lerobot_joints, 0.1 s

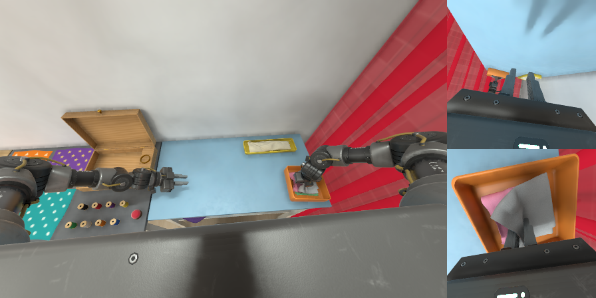R joints 59 53 -115 93 -47 -36 134, 376 -468 51, 8 -27 -96, -10 -96 26, 10. L joints 59 44 -123 93 5 9 -132, 420 167 105, 15 -76 -63, 98 19 0, 24. Torso joints 915. Base. Head -5 57. Camera 120 -6 838, 54 -5 -84, -9 -100 0
{"right_j1.pos": 59.3, "right_j2.pos": 52.6, "right_j3.pos": -115.4, "right_j4.pos": 93.4, "right_j5.pos": -46.6, "right_j6.pos": -36.0, "right_j7.pos": 133.7, "right_grip.pos": 9, "left_j1.pos": 58.7, "left_j2.pos": 44.3, "left_j3.pos": -123.0, "left_j4.pos": 93.2, "left_j5.pos": 4.9, "left_j6.pos": 8.9, "left_j7.pos": -131.7, "left_grip.pos": 22, "t1.pos": 915.3, "forward.pos": 0.0, "left.pos": 0.0, "turn_left.pos": 0.0, "pan.pos": -4.9, "tilt.pos": 57.0}

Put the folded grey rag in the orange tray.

{"right_j1.pos": 59.1, "right_j2.pos": 52.0, "right_j3.pos": -115.1, "right_j4.pos": 93.5, "right_j5.pos": -47.1, "right_j6.pos": -36.2, "right_j7.pos": 134.4, "right_grip.pos": 18, "left_j1.pos": 58.7, "left_j2.pos": 44.3, "left_j3.pos": -123.0, "left_j4.pos": 93.2, "left_j5.pos": 4.9, "left_j6.pos": 8.9, "left_j7.pos": -131.7, "left_grip.pos": 22, "t1.pos": 915.3, "forward.pos": 0.0, "left.pos": 0.0, "turn_left.pos": 0.0, "pan.pos": -4.8, "tilt.pos": 57.0}
